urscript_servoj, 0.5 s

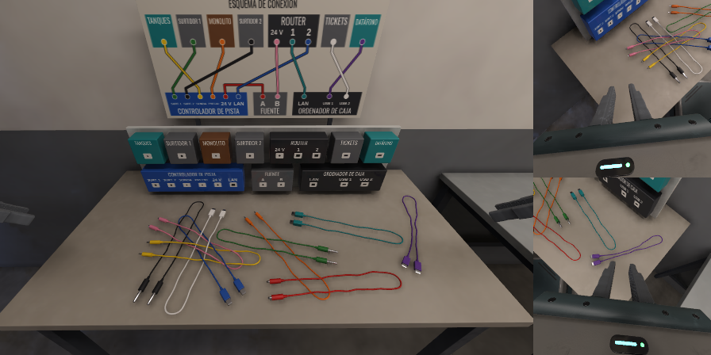R joints 78 97 -68 109 107 -66 -25, 509 -549 220, 48 31 -82, 57 -82 2, 30. L joints 78 98 -69 108 109 -67 -26, 499 557 221, 47 -32 -82, -57 -82 0, 30. Torso joints 648. Base. Head 0 36. Camera 139 0 590, 81 0 -59, 0 -100 0
servoj([1.3595, 1.6890, -1.1933, 1.8960, 1.8683, -1.1532, -0.4304]) # right
rq_move(195) # right
servoj([1.3626, 1.7137, -1.2017, 1.8792, 1.9102, -1.1613, -0.4614]) # left
rq_move(196) # left
set_torso([0.648])
set_base([0.000, 0.000, 0.0000])
set_head([-0.0019, 0.6284])

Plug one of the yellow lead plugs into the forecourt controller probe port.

servoj([1.3532, 1.6722, -1.1921, 1.9194, 1.8749, -1.1428, -0.3967]) # right
servoj([1.3622, 1.7134, -1.2017, 1.8780, 1.9099, -1.1619, -0.4609]) # left
set_base([0.000, 0.000, -0.0005])
